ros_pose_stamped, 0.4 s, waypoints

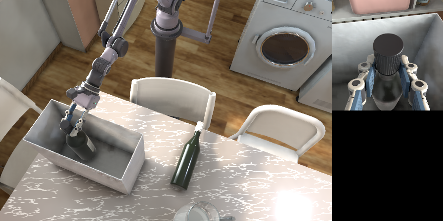R 730 -83 274, 84 -17 -52, -20 -98 0, 31. Camera 949 315 1081, -45 -13 -88, -36 93 5
pose: {position: {x: 0.7299, y: -0.0828, z: 0.2739}, orientation: {x: 0.867, y: -0.086, z: 0.488, w: 0.047}}
gripper: {position: 0.0312}

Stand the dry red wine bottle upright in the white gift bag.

pose: {position: {x: 0.7284, y: -0.0831, z: 0.2684}, orientation: {x: 0.867, y: -0.087, z: 0.488, w: 0.046}}
gripper: {position: 0.0263}
